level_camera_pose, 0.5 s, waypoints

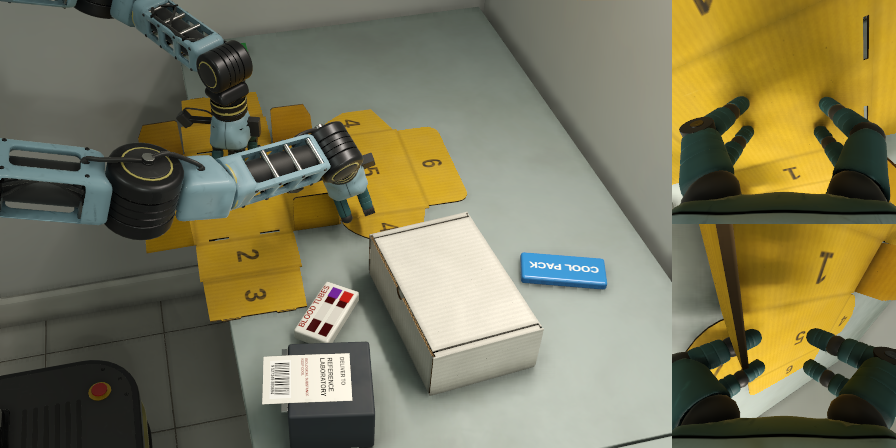R 11 959 1129, 10 79 60, -32 -55 77, 39, tips 19 -28 112, 19 28 112, -19 28 112, -19 -28 112. L -183 986 1192, 0 100 0, 15 0 99, 72, tips 19 44 131, 19 -44 131, -19 -44 131, -19 44 131. Base. Camera 1003, -1 68 73, 100 1 0
R503740532510579560468445577039t500500500i500500500m500500500r500500500 L454747548500600500515500599072t500500500i500500500m500500500r500500500 B500500500

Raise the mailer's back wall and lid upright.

R497735532515577562465446576040t500499501m500501500r500499500 L454749548500600500515500599074i500498501r500501500
